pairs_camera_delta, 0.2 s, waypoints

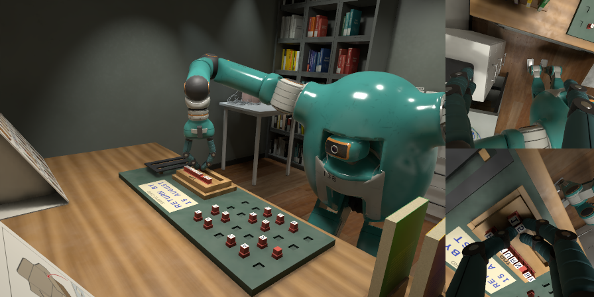R -68 50 908, 2 94 33, 99 -6 12, 4, tips 0 -11 145, 12 12 147, -12 6 145. L 469 -68 485, -5 96 29, -77 -22 60, 126, tips 0 75 145, 12 -74 147, -12 -74 147. Base. Camera 376, 4 -96 -29

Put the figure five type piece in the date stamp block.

R: position x=+0 y=+0 z=+0 grip=+2 thumb thumb_x=+0 thumb_y=-2 thumb_z=+0 index index_x=+0 index_y=+2 index_z=+0 middle middle_x=+0 middle_y=+2 middle_z=+0 | L: position x=+0 y=+0 z=+0 | base forward=+0 left=+0 turn_left=+0.0
